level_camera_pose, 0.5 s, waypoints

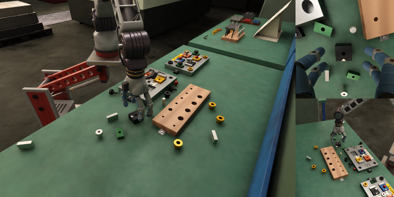R -35 442 509, 0 100 1, 62 0 -78, 81, tips 19 -49 147, 18 48 147, -18 48 147, -18 -48 147. Base. Camera 503, 1 61 79, 100 -2 0
R491610377500600501562500422081t500500500i500500500m500500500r500500500 B500500500

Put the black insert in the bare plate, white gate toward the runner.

R490618377500600501561501421052t500516500i500484500m500484500r500516500
